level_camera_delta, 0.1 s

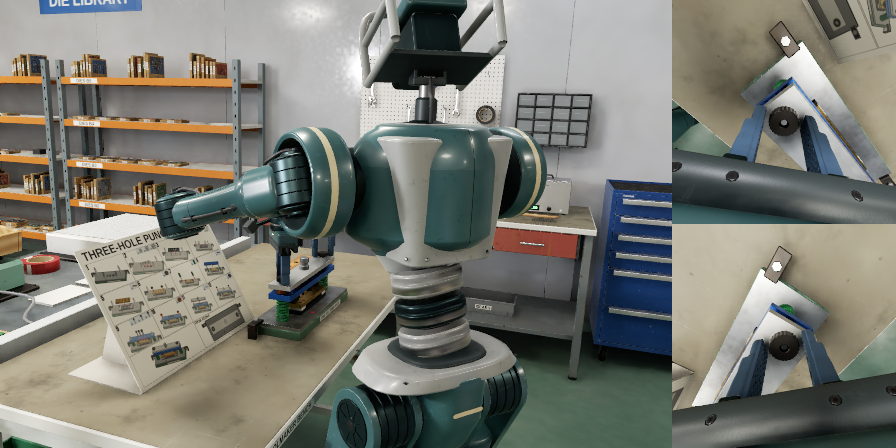R -27 421 1579, 0 100 0, 91 1 42, 38. L -118 421 1336, 0 100 0, -30 0 95, 38. Base. Camera 561, 1 21 98, 100 -2 0

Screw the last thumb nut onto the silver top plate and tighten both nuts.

R500500500500504500462 L500500500500504500462 B500500500
